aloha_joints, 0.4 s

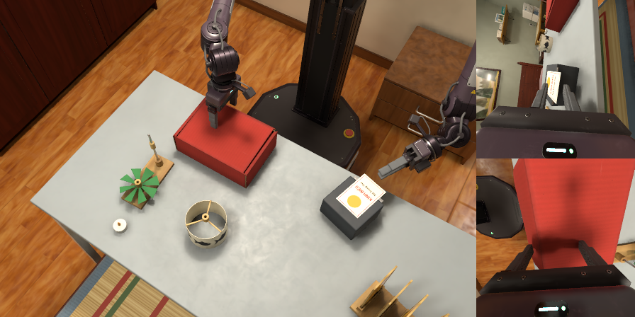R joints 11 3 -23 76 -31 -79 -38, 474 -67 93, 8 0 -100, 100 3 8, 92. L joints -8 54 -48 58 28 47 -24, 405 408 94, 80 -51 -30, -33 4 -94, 30. Torso joints 927. Base. Camera 1103 429 1205, -41 -29 -87, -55 83 -2
[-0.136, 0.944, -0.838, 1.008, 0.486, 0.827, -0.423, 0.27, 0.200, 0.050, -0.408, 1.318, -0.539, -1.381, -0.664, 0.84, 0.927, 0.000, 0.000, 0.000]

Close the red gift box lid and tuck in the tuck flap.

[-0.098, 0.951, -0.864, 0.973, 0.462, 0.839, -0.455, 0.27, 0.208, 0.049, -0.411, 1.292, -0.536, -1.370, -0.666, 0.84, 0.927, 0.000, 0.000, 0.000]
